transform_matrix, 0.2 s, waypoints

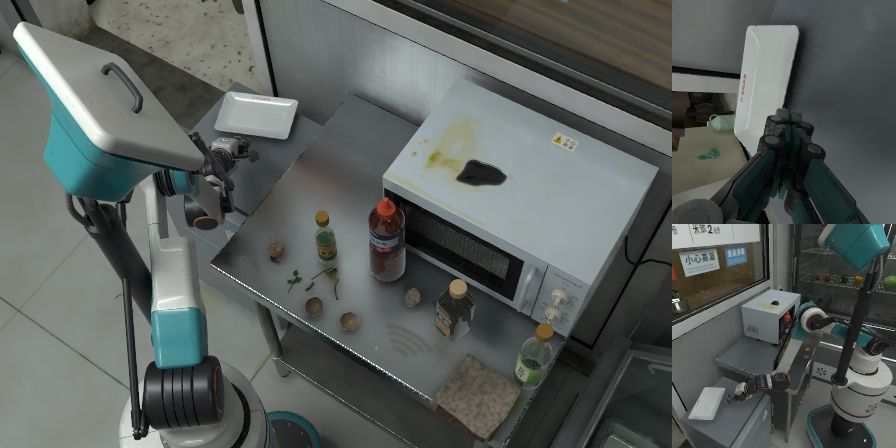R 180 791 742, 32 72 -61, -25 -56 -79, 0. Camera 305 -543 2498, 4 51 -86, 98 -19 -7
matrix: 0.912 -0.254 0.321 0.180 -0.409 -0.558 0.722 0.791 -0.004 -0.790 -0.613 0.742; gripper: 0.000

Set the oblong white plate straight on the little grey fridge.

matrix: 0.913 -0.254 0.321 0.182 -0.409 -0.559 0.721 0.793 -0.004 -0.789 -0.614 0.738; gripper: 0.028
